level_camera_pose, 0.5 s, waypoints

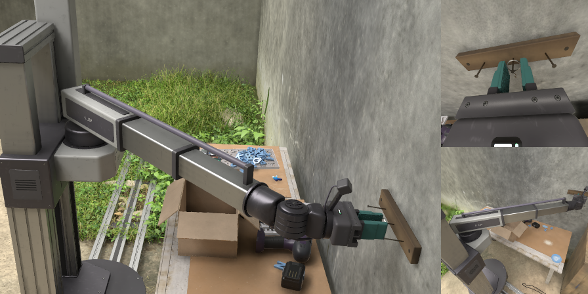R 354 602 904, 100 5 0, 0 0 -100, 24. Base. Camera 1045, 2 43 90, 100 -4 0
R589651476600505500500500400024 B500500500

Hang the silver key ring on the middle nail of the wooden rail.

R590652476600508500500500400014
